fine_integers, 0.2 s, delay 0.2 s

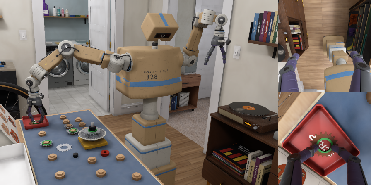R -96 -737 892, 0 0 -100, 72 69 0, 30, tips 0 -23 146, 0 24 147. L 360 193 1273, 0 0 -100, 0 -100 0, 126, tips 0 75 146, 0 -74 147. Base. Camera 1430 -945 1540, -82 49 -30, 50 87 5
-9614,-73688,89170,12257,28893,22,3034,0,-2263,14623,0,2430,14667,36047,19277,127329,-31415,-14,-18,12610,0,7454,14602,0,-7405,14655,0,0,0

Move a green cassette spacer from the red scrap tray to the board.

-9626,-73677,89721,12258,28896,21,1173,0,-1716,14506,0,1557,14454,36042,19250,127331,-31428,-13,-19,12610,0,7454,14603,0,-7405,14655,-5,-5,0
